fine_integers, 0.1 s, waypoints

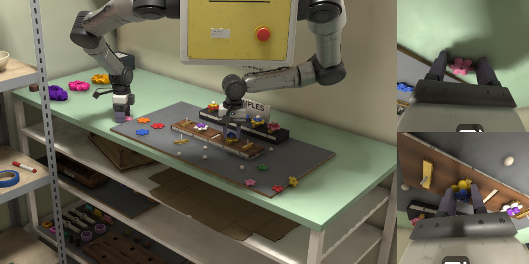R 255 -16 62, 0 0 -100, 8 100 0, 32. L 512 406 13, 0 0 -100, 99 -10 0, 62. Base. Camera -1465 89 836, 91 1 -41, 1 -100 1
25479,-1610,6243,-1228,-31376,32,3246,51189,40563,1264,-23287,-21038,1,6169,0,0,0

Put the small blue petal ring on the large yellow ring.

25467,-1595,6284,-1311,-31374,22,4446,51186,40571,1267,-23286,-21037,1,5169,-1,-37,-6
